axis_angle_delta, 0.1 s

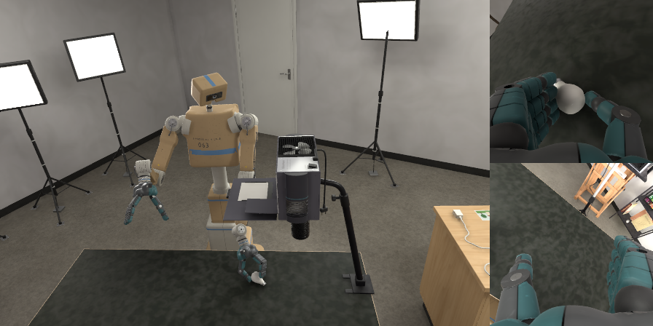R 695 -235 499, 67 14 -73, 52 -80 32, 156, tips 0 -96 181, 43 93 184, 14 93 184, -14 93 184, -43 93 184. L 636 280 38, 63 36 -69, 17 -93 -33, 52, tips 0 39 179, 43 -39 183, 14 -39 183, -14 -39 183, -43 -39 183. Camera 1997 499 1524, -87 -14 -48, -11 99 -9

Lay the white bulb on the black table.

right position: 0.0 0.0 0.0
left position: -0.1 0.0 -0.2; rotation: -0.54 0.83 -0.14 0.2; gripper: 6.0; thumb: 0.0 0.8 0.1; index: 0.0 -0.5 0.0; middle: 0.0 -0.6 0.0; ring: 0.0 -0.6 0.0; little: 0.0 -0.5 0.0
